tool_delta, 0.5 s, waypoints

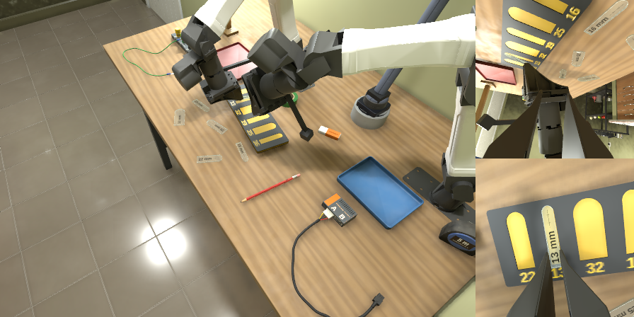R -6 617 709, 25 96 12, 40 1 -92, 13. L 45 519 541, -43 71 56, -80 0 -61, 28. Camera 651, -2 80 60, 100 2 0

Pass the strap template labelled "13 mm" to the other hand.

R497500509500500500498 L500500500500500500500
